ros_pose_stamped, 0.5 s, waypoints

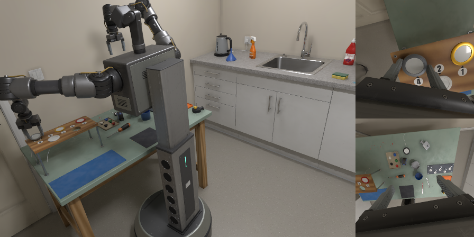R 564 -265 515, 0 0 -100, 0 -100 0, 110. L 560 450 201, 11 -8 -99, -57 -82 0, 64. Base. Camera -879 863 870, 57 -68 -47, -79 -60 -10
right_pose: {position: {x: 0.5635, y: -0.2649, z: 0.5146}, orientation: {x: 1.000, y: 0.000, z: -0.001, w: 0.000}}
right_gripper: {position: 0.1100}
left_pose: {position: {x: 0.5596, y: 0.4496, z: 0.2010}, orientation: {x: 0.952, y: -0.298, z: 0.066, w: 0.020}}
left_gripper: {position: 0.0635}
base: {forward: 0.0000, left: 0.0000, turn_left: 0.000}

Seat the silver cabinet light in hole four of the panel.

right_pose: {position: {x: 0.5637, y: -0.2649, z: 0.5146}, orientation: {x: 1.000, y: 0.000, z: -0.001, w: 0.000}}
left_pose: {position: {x: 0.5557, y: 0.4529, z: 0.1968}, orientation: {x: 0.954, y: -0.298, z: 0.043, w: 0.014}}
left_gripper: {position: 0.0524}
base: {forward: 0.0001, left: 0.0000, turn_left: 0.000}
